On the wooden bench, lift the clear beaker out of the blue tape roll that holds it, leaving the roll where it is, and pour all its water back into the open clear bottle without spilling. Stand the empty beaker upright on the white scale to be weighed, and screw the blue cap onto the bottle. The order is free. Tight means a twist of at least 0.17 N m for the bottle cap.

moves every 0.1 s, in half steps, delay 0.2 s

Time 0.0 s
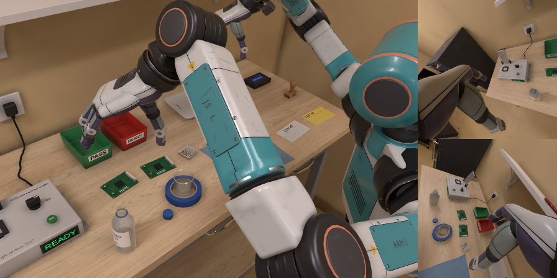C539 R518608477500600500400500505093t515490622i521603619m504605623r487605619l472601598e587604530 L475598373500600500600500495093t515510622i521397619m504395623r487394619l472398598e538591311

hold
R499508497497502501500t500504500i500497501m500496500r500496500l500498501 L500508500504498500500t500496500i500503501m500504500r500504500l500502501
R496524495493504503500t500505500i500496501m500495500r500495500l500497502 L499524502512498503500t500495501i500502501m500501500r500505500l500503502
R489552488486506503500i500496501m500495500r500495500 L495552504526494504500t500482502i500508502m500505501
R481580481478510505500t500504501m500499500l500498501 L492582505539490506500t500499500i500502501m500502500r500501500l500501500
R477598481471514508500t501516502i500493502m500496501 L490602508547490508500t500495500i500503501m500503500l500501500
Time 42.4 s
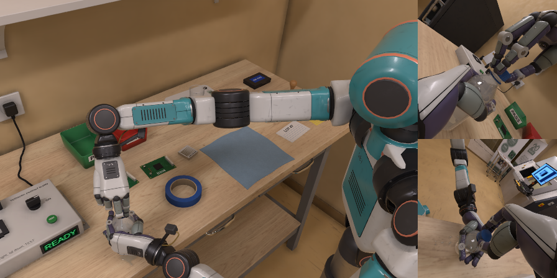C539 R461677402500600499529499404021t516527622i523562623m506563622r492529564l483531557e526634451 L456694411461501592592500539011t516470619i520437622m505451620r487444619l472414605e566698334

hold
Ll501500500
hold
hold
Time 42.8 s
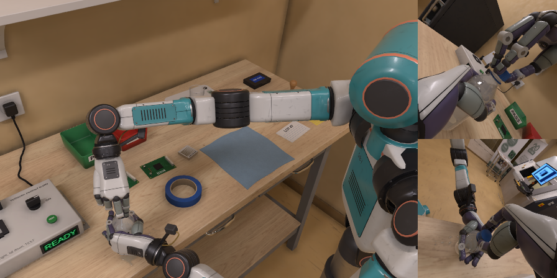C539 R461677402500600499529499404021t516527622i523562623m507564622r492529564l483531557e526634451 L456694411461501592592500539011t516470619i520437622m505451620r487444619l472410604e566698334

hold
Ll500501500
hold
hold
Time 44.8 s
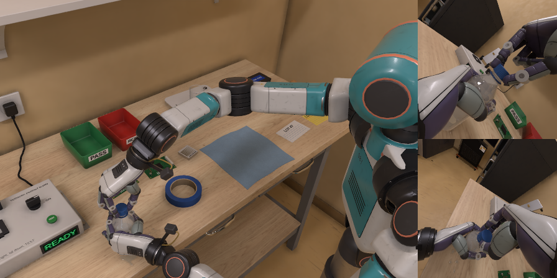C539 R461678402501600500406501467020t512527622i525561622m505564622r492529564l483531557e532641478 L456694411461502592592500539011t516470619i520437622m505451620r487444619l472410604e565698334

R499504502500596500500e481484429 Ll500501501
R499502502502596501500t507528489i497488496
R499502502503594499500
R500502500501594498500
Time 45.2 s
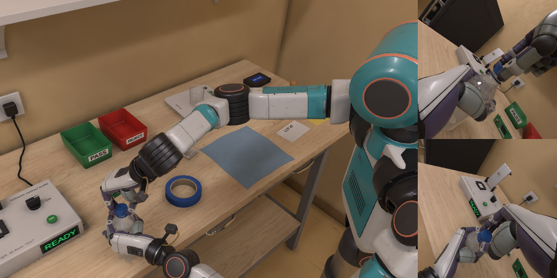C539 R460678402500600499407501537020t512527622i525561622m505564622r492529564l483531557e528640465 L456694411461502592592500539011t516470619i520437622m505451620r487444619l472411604e566698334

R502504501503594499500e496472398
R504504500503588499500e499450405 Ll501502500
R502502501502570501500e503456417
R502502501500556500500e509466423 Ll500499500
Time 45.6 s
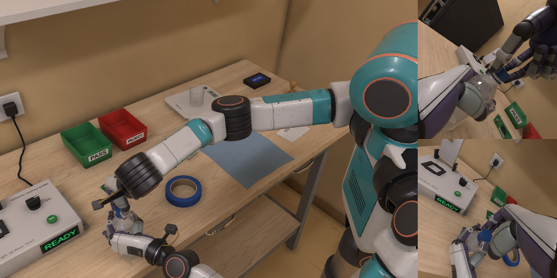C539 R460678403500600500453501588021t514527622i524561622m505563622r492529564l483531557e526637445 L456694411461502592592500539011t516470619i520437622m505451620r487444619l472412605e566698334

R500502500500550500500 Ll500495499
R501502498500538500500
R503502499500518500500 Ll501500500
hold
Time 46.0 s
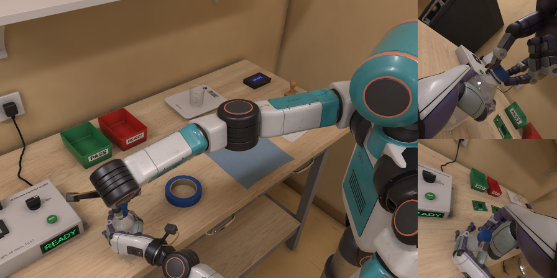C539 R460678403500600500494500600021t514527622i524562622m505563622r492529564l483531557e529629427 L456694411461501592592500539011t516470619i520437622m505451620r487444619l472410604e566697334

Rt504528489i497486496m500486494
hold
hold
Ll500501501
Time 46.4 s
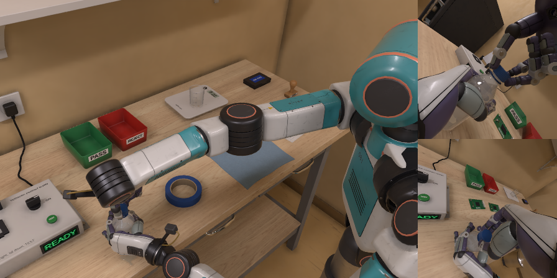C539 R460678403500600500498500600021t515527622i524562623m505563622r492529564l483531557e530628422 L456694411461502592592500539011t516470619i520437622m505451620r487444619l472410604e566697334

hold
hold
hold
hold
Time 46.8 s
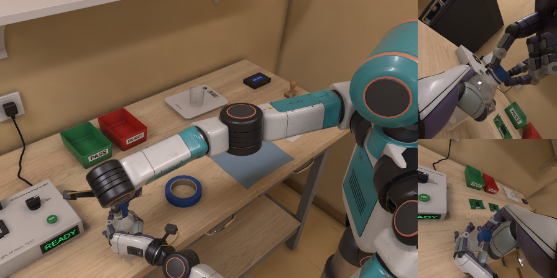C539 R460678403500600500498500600021t514527622i523562623m505563622r492529564l483531557e530628422 L456694411461502592592500539011t516470619i520437622m505451620r487444619l472411604e566697334

hold
hold
R500500500
hold
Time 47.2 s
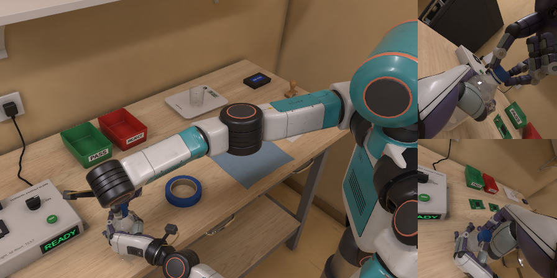C539 R460678403500600500498500600021t514527622i523562623m505563622r492529564l483531557e530628422 L456694411461502592592500539011t516470619i520437622m505451620r487444619l472411604e566697334

hold
hold
R500500500
hold
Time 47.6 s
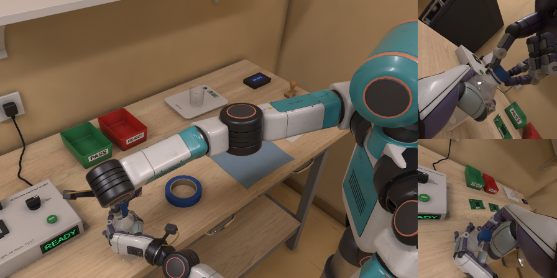C539 R460678403500600500498500600021t514527622i523562623m505563622r492529564l483531557e530628422 L456694411461502592592500539011t516470619i520437622m505451620r487444619l472411604e566697334

hold
hold
Rt503524491i498487496m500488495r500500499
Rt501510497i499495499m500495498
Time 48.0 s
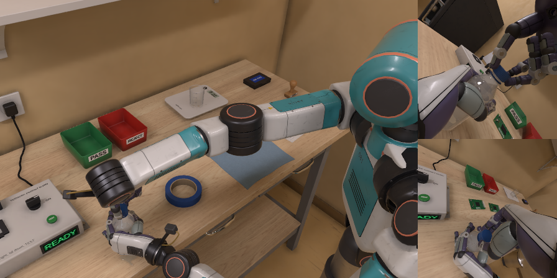C539 R460678403500600500498500600021t514527622i523562623m505563622r492529564l483531557e530628422 L456694411461502592592500539011t516470619i520437622m505451620r487444619l472411604e566697334

Rt500499500i500501500m500501500r499500500l499500500
Rr499500500l499500500
Ri500501500m500501500r500500499l501500500
Rt501500500r501500500l501500500
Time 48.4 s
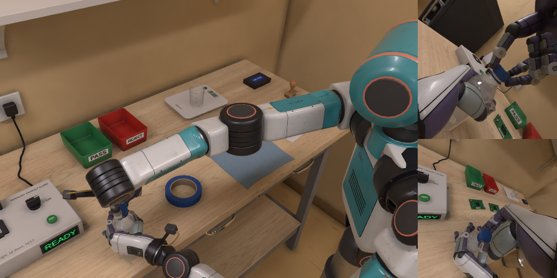C539 R460678403500600500498500600024t514525622i523563623m505565622r492529564l482531556e530628422 L456694411461502592592500539011t516470619i520437622m505451620r487444619l472411604e566697334

Rt500498500i500502500m500502500
Rt500495500i500508500m500507500r500500503l500500502
Rt501492500i500512500m501511500l500500508
Rt501494500i500511500m501510500r499501509l501499508
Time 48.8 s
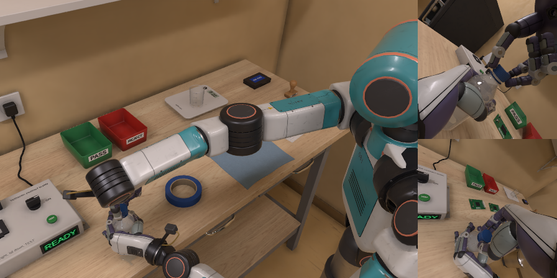C539 R460678403500600500498500600027t514523622i523565623m505567623r492529564l482531556e530628422 L456694411461502592592500539011t516470619i520437622m505451620r487444619l472411604e566697334

Rm501505500r499501506l500501505
Rr500501504l500501503
Rt500501500r500501503l500501502
R501496498500482500500t500501500r500501503l500501503
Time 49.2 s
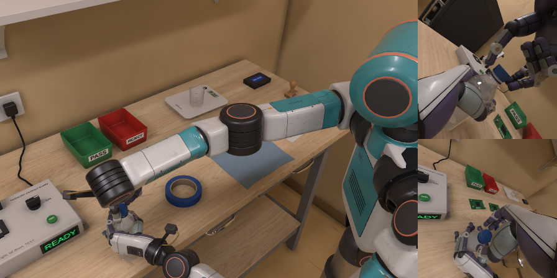C539 R460678403500600500498500600045t515517622i523577623m506577623r491529573l482531564e530628422 L456694411461502592592500539011t516470619i520437622m505451620r487444619l472411604e566697334

R502496497502458501500r500502504l500501506e479498582
R504500500502446501500
R504500500501436498500
R501500498499420497500
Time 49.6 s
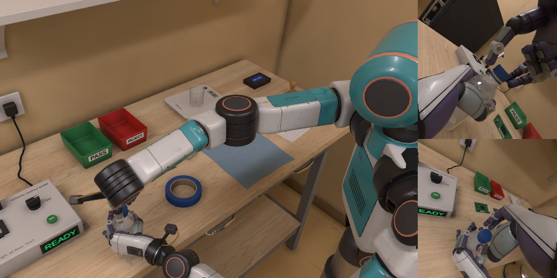C539 R460678403499600501477499597045t515518622i523578623m506577623r492531577l482532569e528629431 L456694411461502592592500539011t516470619i520437622m505451620r487444619l472411604e566697334

R500500500498410499500e496490604
R502500501498406499500
R500498500498404499500
R498498499497404501500
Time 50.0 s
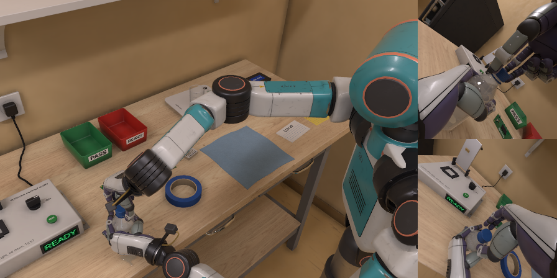C539 R461678403500600501425499566044t515518622i523578623m506577623r492532578l482532570e525628452 L456694411461502592592500539011t516470619i520437622m505451620r487444619l472411604e566697334

R500498500497404501500
R500498500500404500500
R498498499500406500500
R498498499498412499500
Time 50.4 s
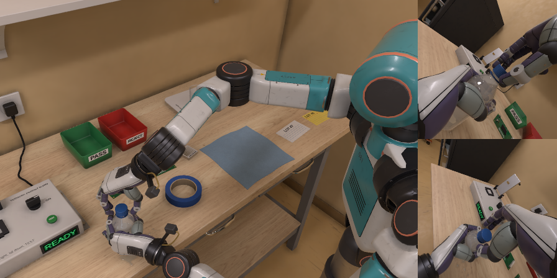C539 R461678403500600501400500498044t515518622i523578623m506577623r492532578l482532570e528628472 L456694411461502592592500539011t516470619i520437622m505451620r487444619l472411604e566697334

R497498501497424501500e510506525
R497496501497456501500
hold
hold
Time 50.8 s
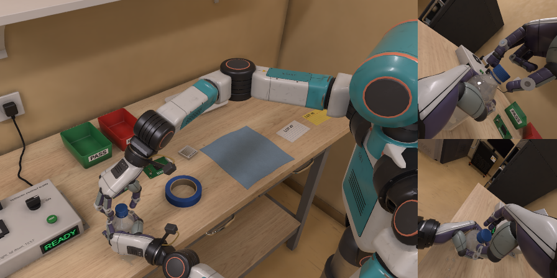C539 R460678403499600501419500441044t515518622i523578623m506577623r492532578l482532570e531630481 L456694411461502592592500539011t516470619i520437622m505451620r487444619l472411604e566697334

hold
hold
hold
hold
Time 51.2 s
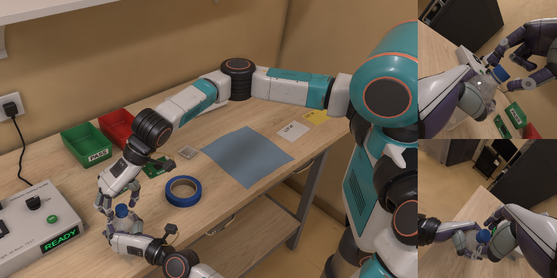C539 R460678402499600500420500440044t515518622i523578623m506577623r492532578l482532570e531630481 L456694411461502592592500539011t516470619i520437622m505451620r487444619l472411604e566697334

hold
hold
hold
Rt500501500i500498500m500499500
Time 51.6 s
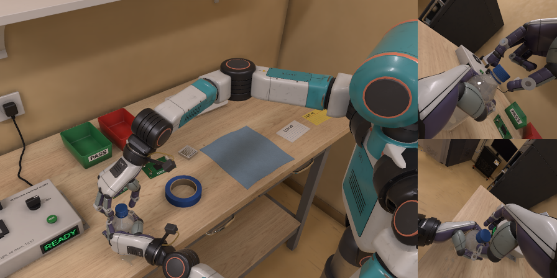C539 R460678402500600500420500440044t515518622i523578623m506577623r492532578l482532570e531630481 L456694411461502592592500539011t516470619i520437622m505451620r487444619l472411604e566697334

Rt500504500i500495500m500496500
R502498501t500504500m500496500
Rt500504500i500495500m500496500
Rt500504500i500495500m500496500
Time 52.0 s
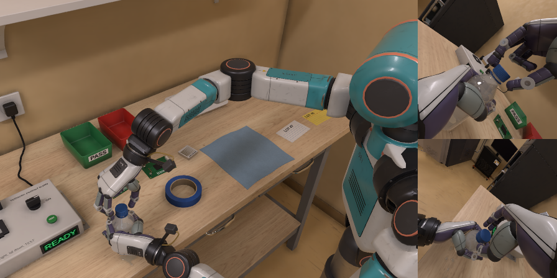C539 R460678402500600500420500440040t515520622i523574623m506575623r492532578l482532570e531630481 L456694411461502592592500539011t516470619i520437622m505451620r487444619l472411604e566697334

Ri500495500m500496500
Rt500504500i500495500m500496500
Rt500504500i500495500m500496500
Rt500504500i500495500m500496500
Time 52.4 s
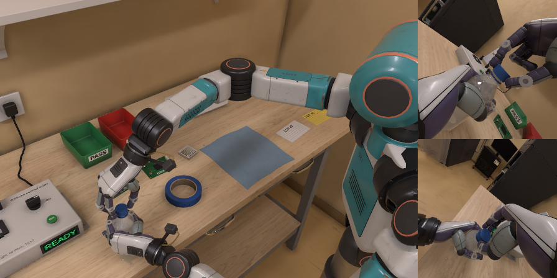C539 R460678402500600500420500440030t515524622i523568623m506570623r492532578l482532570e532630481 L456694411461502592592500539011t516470619i520437622m505451620r487444619l472411604e566697334

Rt500499500i500498500m500496500
Ri500500499m500496501
Rm500496501
Rt500503500i500497500m500500499
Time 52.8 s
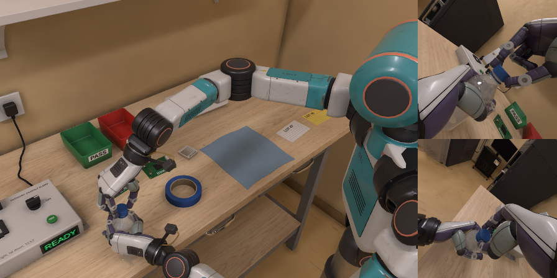C539 R460678403500600500420500440026t515525622i524565623m506565623r492532578l482532570e532630481 L456694411461502592592500539011t516470619i520437622m505451620r487444619l472411604e566697334

Rt501515496i499491498m500494497r500499498l501500499
Rt502524492i498486497m499490495r500499496l501499496
Rt502524491m499489495l502499496
Rt503524491i498486496m499488495r500499496l502499496
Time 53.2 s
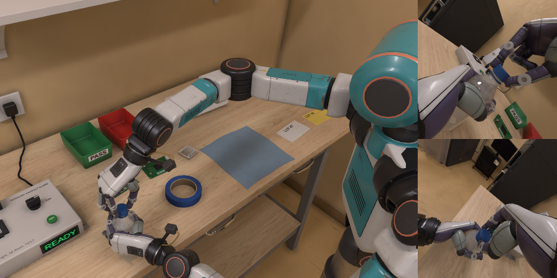C539 R460678403500600500420500440022t515526622i524564623m506563623r492531577l482532570e531630481 L456694411461502592592500539011t516470619i520437622m505451620r487444619l472411604e566697334

Rt503525491i498486496r500499496l502500496
R500500500500504500500t503527490i498484496m500487495r500499496l501499496
R500500500500524500500t504529488r500499496l501499496
R500500500500548500500t504530488i497483495m500486494r500499496l500500496
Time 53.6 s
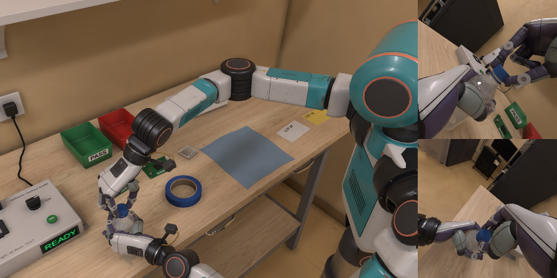C539 R460678403500600500420500440021t515527622i524563623m505563622r492530573l484531564e531630481 L456694411461502592592500539011t516470619i520437622m505451620r487444619l472411604e566697334

R500500500500570500500t505531487r500499496
R500500500500580500500t505533485i497483494m500485493r500499496
R499500502500566500500t506536483i497480494m499483492r500499496l500501498e487490464
R499498502502544501500m499483492r500500496
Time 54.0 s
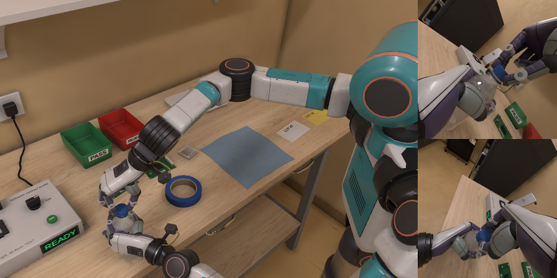C539 R460678403500600500403500477021t514527622i524563623m506563622r492529568l483530559e530629479 L456694411461502592592500539011t516470619i520437622m505451620r487444619l472411604e566697334

R501498503502534501500
R502500501500532500500t507536482r499500497
R500500500500532500500
R500500500500532500500
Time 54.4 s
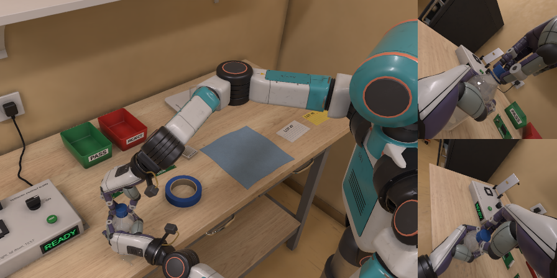C539 R460678403500600500401500511020t513527622i525561623m506562622r492529565l483531557e528628472 L456694411461502592592500539011t516470619i520437622m505451620r487444619l472411604e566697334

R502500501500532500500
R502498501500530500500
R502498501502522501500
R500500500502514501500t507540481i495478492m499479491
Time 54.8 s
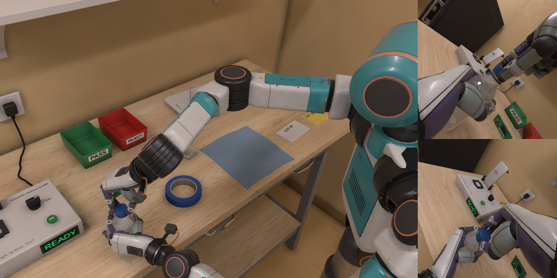C539 R460678403500600500406500535020t513527622i525561623m506562622r492528564l483531557e527628467 L456694411461502592592500539011t516470619i520437622m505451620r487444619l472411604e566697334

R500500500500512500500
R502498501500512500500e497492489
R500500500500510500500t508543480i492478491m494476489
R500500500500512500500
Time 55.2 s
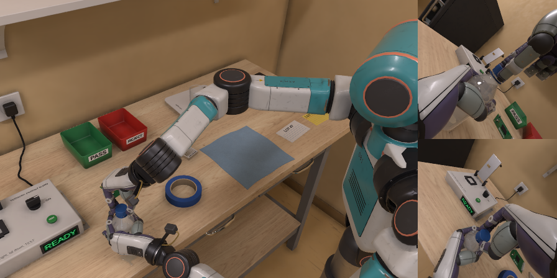C539 R460678403500600500411500546019t512527622i528560622m511563623r492528564l483531557e526629463 L456694411461502592592500539011t516470619i520437622m505451620r487444619l472411604e566697334

R502500501500520500500
R502500501500528500500i496476491m498475489
R503500499500532500500
R502500501500532500500
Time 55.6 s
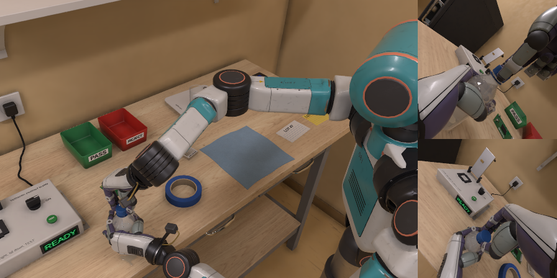C539 R460678403500600500418500557020t508527622i523561622m506562624r492528564l483531557e526628460 L456694412461502592592500539011t516470619i520437622m505452620r487444619l472411604e566697334

R503502502500522500500
R503502502500514500500
R503500502500512500500
R504500500501512498500
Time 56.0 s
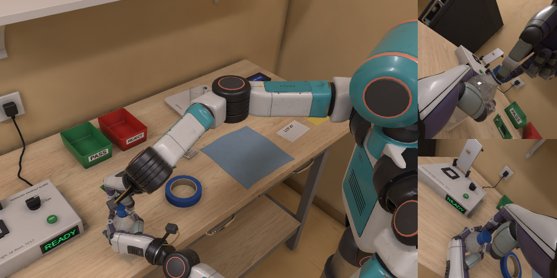C539 R460678403499600500430499572019t505526622i522559622m505561625r492528564l483531557e525629454 L456694412461502592592501539011t515471619i520438621m505452620r487444619l472411604e566697334

R503502499500512500500
R501502498500510500500 L498500496
R503500499498510499500
R503500499498512499500
